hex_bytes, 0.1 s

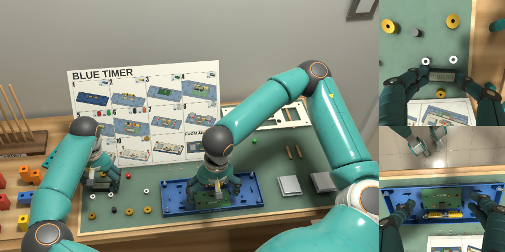R 71 924 581, 1 100 3, -99 1 -13, 103, tips 0 -61 145, 12 60 146, -12 59 146. L -245 958 634, 1 100 0, -100 1 -1, 50, tips 0 34 146, 12 -33 146, -12 -33 147. Base. Camera 985, 1 74 67, 100 -1 0

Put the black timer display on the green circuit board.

7FF7FE7FB8008008002DE800800800800800800800800800800800800800800800B96800800800800800800800800800800800800
